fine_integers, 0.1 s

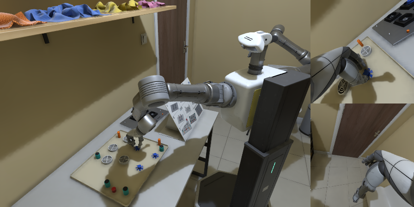R 427 -522 362, 0 0 -100, 100 0 0, 104, tips 9 -10 133, 25 112 135, 7 113 135, -11 113 131. L 312 588 38, 0 0 -100, -85 -53 0, 27, tips 15 -29 134, 26 -73 136, 7 -72 136, -11 -43 71. Base. Camera -539 856 819, 78 -38 -49, -46 -89 -5
42651,-52186,36218,-22203,-22199,8,10370,876,-995,13308,2490,11223,13492,653,11267,13535,-1139,11307,13135,31226,58818,3775,-27505,15145,40,2729,1501,-2898,13415,2582,-7271,13551,668,-7222,13553,-1057,-4347,7119,0,0,0

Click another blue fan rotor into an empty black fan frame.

42655,-52190,36213,-22192,-22188,24,10370,877,-993,13309,2491,11221,13493,655,11266,13535,-1140,11305,13136,31210,58587,2966,-27496,15147,54,2747,1481,-2821,13453,2580,-7277,13550,666,-7230,13551,-1055,-4346,7129,-3,12,0
